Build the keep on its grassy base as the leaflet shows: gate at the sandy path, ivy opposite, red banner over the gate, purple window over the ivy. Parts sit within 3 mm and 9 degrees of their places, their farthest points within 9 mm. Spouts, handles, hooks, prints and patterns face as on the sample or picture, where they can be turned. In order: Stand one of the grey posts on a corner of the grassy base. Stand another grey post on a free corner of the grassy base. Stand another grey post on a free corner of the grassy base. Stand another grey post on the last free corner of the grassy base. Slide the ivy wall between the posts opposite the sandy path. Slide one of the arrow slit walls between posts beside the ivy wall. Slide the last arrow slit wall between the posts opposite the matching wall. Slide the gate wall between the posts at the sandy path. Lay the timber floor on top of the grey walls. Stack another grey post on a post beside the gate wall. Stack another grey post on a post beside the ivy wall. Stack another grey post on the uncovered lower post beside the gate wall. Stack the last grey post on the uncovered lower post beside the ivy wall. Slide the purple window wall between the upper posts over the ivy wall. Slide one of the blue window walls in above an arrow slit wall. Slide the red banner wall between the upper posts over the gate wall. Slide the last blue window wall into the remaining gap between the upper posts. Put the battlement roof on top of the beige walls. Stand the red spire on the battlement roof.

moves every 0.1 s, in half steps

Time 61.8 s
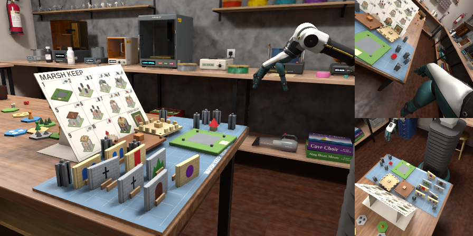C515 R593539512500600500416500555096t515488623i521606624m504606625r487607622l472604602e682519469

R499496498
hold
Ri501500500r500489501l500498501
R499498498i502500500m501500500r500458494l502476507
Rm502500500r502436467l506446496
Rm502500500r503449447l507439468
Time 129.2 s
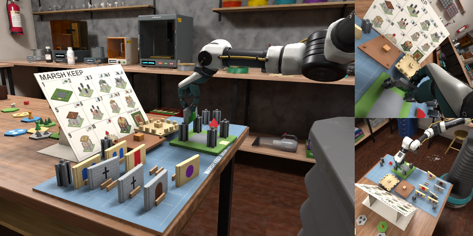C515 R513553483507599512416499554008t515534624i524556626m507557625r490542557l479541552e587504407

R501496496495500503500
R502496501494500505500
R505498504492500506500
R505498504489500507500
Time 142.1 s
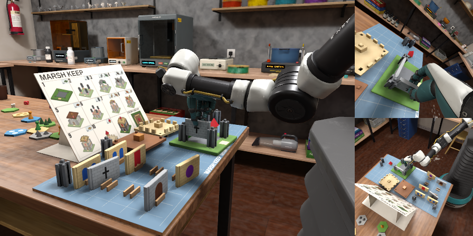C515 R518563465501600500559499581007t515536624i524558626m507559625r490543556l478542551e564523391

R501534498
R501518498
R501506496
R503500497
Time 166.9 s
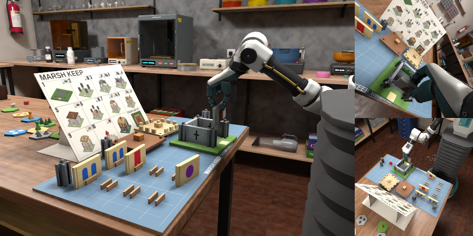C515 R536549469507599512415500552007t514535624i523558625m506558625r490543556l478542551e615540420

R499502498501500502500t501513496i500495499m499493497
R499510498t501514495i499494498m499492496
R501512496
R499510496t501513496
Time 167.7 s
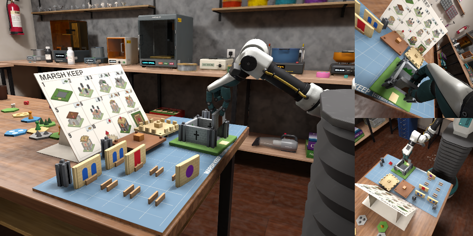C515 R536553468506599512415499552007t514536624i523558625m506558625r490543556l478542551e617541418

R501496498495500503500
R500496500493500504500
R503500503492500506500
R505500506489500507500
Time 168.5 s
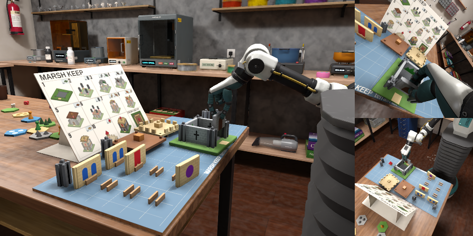C515 R537557470499600500415499552007t514536624i523558625m506557625r490543556l478542551e627536426

R501544496
R501548498
R501538498
R499520498
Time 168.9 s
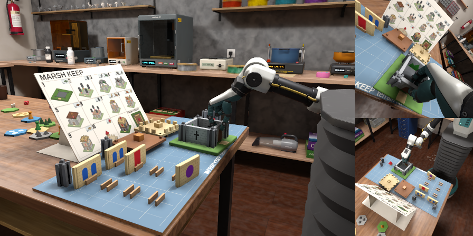C515 R537567470499600500415499552007t514536624i523558625m506557625r490543556l478542551e627538421

R498506499
R499500498
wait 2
Rt500510497i500496499m500495498
R501496498t500504499i500499499m500498499
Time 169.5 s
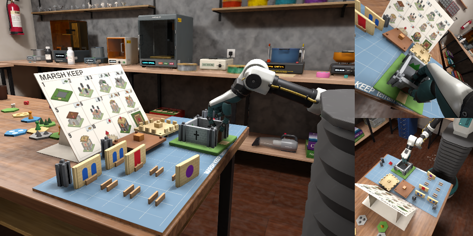C515 R537567470498600501415498552007t514536624i524558625m506558625r490543556l478542551e627539420

R501490498t500499500i500501500m500501500
R501482498t500497500i500503500m500503500
R498466499t500495500i500505500m500505500
R492450498t500485500i500515500m500515500r500498504l500498504
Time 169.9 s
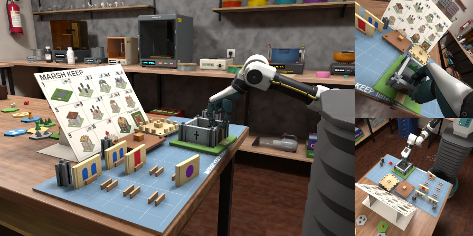C515 R537563470498600501415498552016t514531624i524562625m506562625r490543556l478542551e627538422

R465448498t501487500i500513500m500513500l500499503
R432454497r500498507l501498506
R407470496r500500504
R395484496r500500504l500500503
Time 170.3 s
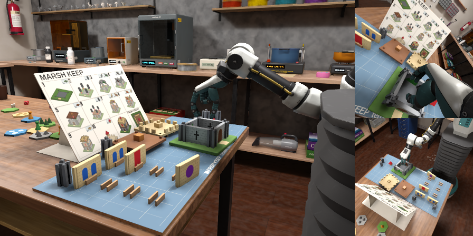C515 R521555469498600500415498552039t515520624i524574625m506574625r490541563l479540557e608540419

R391492495501500498500r500500502l500500502
R391494495r500500502l500500502
R393496493500500500500r500500502
R395496494
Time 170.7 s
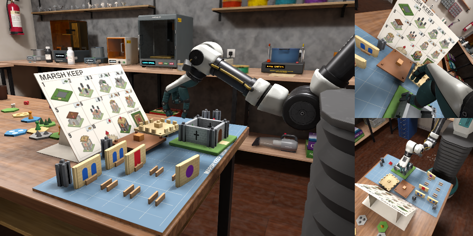C515 R498555468500600499414500552039t515519624i524574625m506574625r490541565l478540559e581536412

R395496496r500499501
R395500496502500501500l501499501
R399508495
R407514496
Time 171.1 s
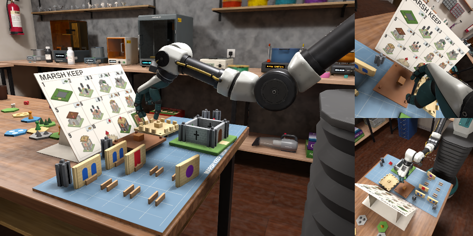C515 R475556468500600500414500551039t515519624i524574625m506574625r490540566l479539560e561524411

R438526496
R471532500
R492524500
hold
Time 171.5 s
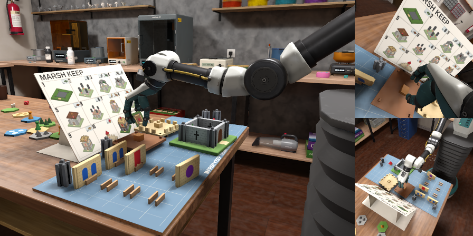C515 R468562468500600500414500552039t515519624i524574625m506574625r490540566l479539560e555517411

R502498499500500500500
hold
hold
hold
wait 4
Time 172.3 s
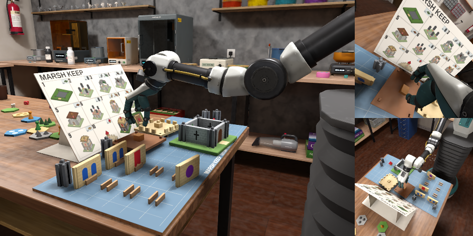C515 R468562468500600500414500551039t515519624i524574625m506574625r490540566l479539560e555517411

R503508497
R503522497
R501542498
R501554498
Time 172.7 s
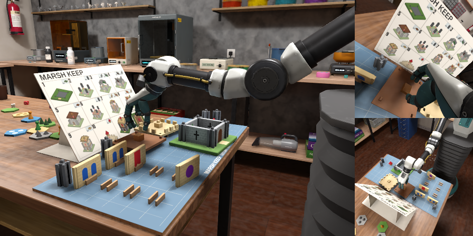C515 R468567468500600500414500551039t515519624i524574625m506574625r490540566l479539560e555518411

R501542498
R501520498
R501504498
hold
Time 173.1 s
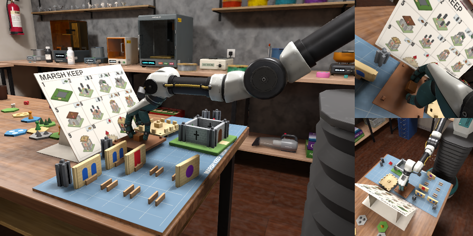C515 R468574468500600500414500552039t515519624i524574625m506574625r490540566l479539560e555517411

hold
Rt500505500i500496500m501495500
hold
Rt500505500i500496500m500495500
Rt500504500i500496500m500495500
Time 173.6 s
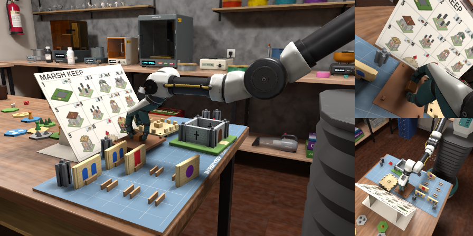C515 R468574468500600500414500552030t515524624i524570625m507569625r490540566l479539560e555517411

Rt500504500i500496500m500495500
Rt500504500i500496500m500495500
Rt500499500i500496500m500500499
Rt500499500i500496500m500500499
Rt500506499i500499500m500496499
